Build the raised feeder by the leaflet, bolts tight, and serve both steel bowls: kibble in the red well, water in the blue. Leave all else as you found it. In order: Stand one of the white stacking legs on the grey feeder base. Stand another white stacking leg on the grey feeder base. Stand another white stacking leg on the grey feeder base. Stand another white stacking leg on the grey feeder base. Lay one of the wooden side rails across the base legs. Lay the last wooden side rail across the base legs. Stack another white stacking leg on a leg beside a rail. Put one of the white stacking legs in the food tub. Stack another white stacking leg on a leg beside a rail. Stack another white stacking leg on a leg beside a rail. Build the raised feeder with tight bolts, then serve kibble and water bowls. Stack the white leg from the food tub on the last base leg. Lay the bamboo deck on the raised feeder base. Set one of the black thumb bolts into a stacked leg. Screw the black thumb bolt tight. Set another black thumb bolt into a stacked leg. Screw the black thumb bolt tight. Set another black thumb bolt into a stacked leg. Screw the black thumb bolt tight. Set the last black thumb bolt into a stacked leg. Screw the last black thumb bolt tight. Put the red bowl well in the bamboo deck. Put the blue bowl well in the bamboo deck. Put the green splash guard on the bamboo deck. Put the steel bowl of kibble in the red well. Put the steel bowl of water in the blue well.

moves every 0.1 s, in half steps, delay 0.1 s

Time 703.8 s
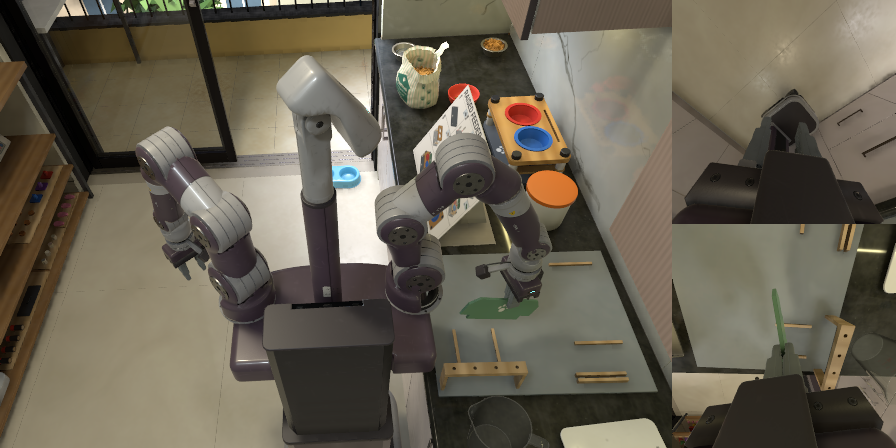C550 R592771416502600499526499404005e549658416 L394789456500600500574500567036e414667438

R602478505500494449500
R606466502499494446500
R601456497497494445500
R597448491494496444500
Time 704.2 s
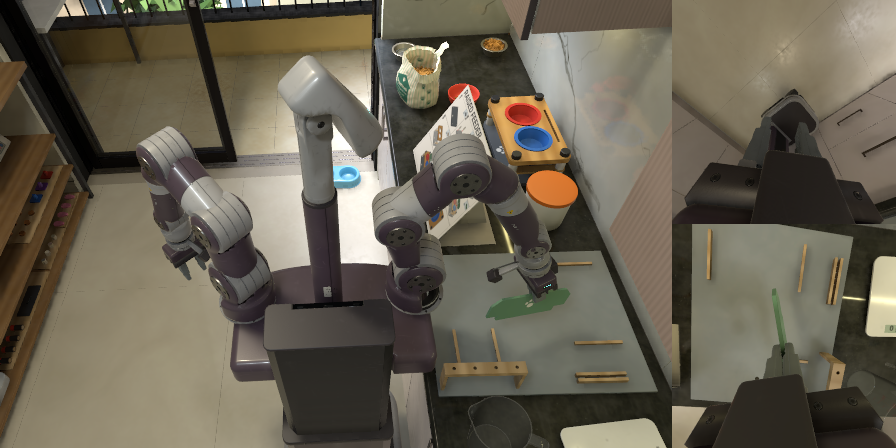C550 R610767418533594501530491405005e547658416 L394789456500600500574500567036e414667438

R593438487489498444500
R580434481489502448500
R548454470497520465500
R518476462509536482500
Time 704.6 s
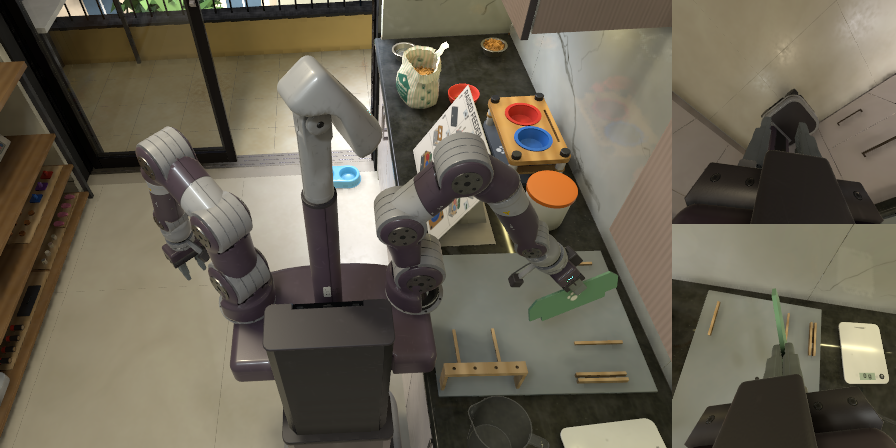C550 R629756415566575498525475406005e548658416 L394789456500600500574500567036e414667438

R499492455515546492500
R492496452516548494500
R487500454515550496500
R482502454514550498500
